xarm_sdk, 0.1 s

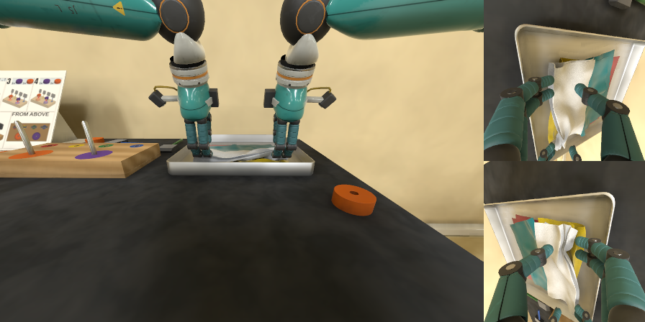R 570 -88 59, 46 0 -89, -89 0 -46, 33, tips 0 -26 146, 12 24 147, -12 25 147. L 570 87 60, 46 0 -89, 89 -2 46, 31, tips 0 25 146, 12 -23 147, -12 -23 147. Base. Head 0 20. Camera 192 0 157, 94 0 -34, 0 -100 0
right.set_servo_cartesian([570.3, -87.8, 59.3, -152.8, 0.1, -90.1])
right.set_gripper_position(224)
right.move_thumb(0.0, -26.0, 145.9)
right.move_index(11.5, 24.3, 146.7)
right.move_middle(-11.5, 24.6, 146.9)
left.set_servo_cartesian([570.3, 86.8, 60.5, 152.9, -0.6, 88.9])
left.set_gripper_position(210)
left.move_thumb(0.0, 24.9, 145.7)
left.move_index(11.5, -23.4, 147.0)
left.move_middle(-11.5, -23.4, 146.8)
base.move(0.0, 0.0, 0.0)
head.move(0.0, 20.1)

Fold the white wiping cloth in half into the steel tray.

right.set_servo_cartesian([562.0, -87.7, 74.1, -154.8, 0.6, -90.1])
right.set_gripper_position(269)
right.move_thumb(0.0, -29.1, 145.9)
right.move_index(11.5, 28.1, 146.7)
right.move_middle(-11.5, 28.0, 146.9)
left.set_servo_cartesian([563.0, 86.8, 75.3, 154.9, -0.6, 88.9])
left.set_gripper_position(264)
left.move_thumb(0.0, 28.7, 145.6)
left.move_index(11.5, -27.9, 146.9)
left.move_middle(-11.5, -27.6, 146.8)
base.move(0.1, 0.0, 0.0)
